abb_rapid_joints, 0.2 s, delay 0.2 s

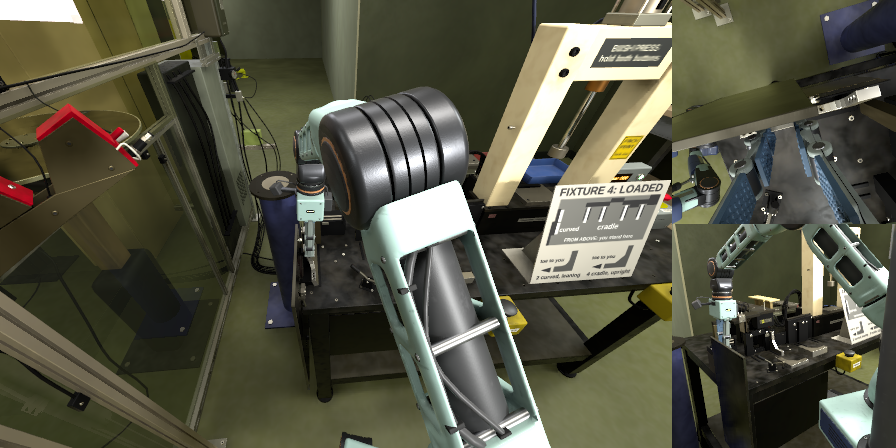R joints -47 35 -16 83 15 63 98, 472 351 107, -3 8 -100, 94 33 0, 23. Torso joints 264. Base. Camera 2 156 610, 74 19 -65, 25 -97 0
MoveAbsJ [-46.8,35.2,-15.8,82.9,15.3,62.7,97.6], vmax, fine, tool0;
g_MoveTo 23.2;
Set_torso [264.2];
Set_base [0.0,0.0,0.0];

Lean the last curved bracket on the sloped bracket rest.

MoveAbsJ [-46.3,37.5,-15.5,81.7,15.7,61.5,97.2], vmax, fine, tool0;
g_MoveTo 0.0;
Set_base [0.0,-0.2,0.0];
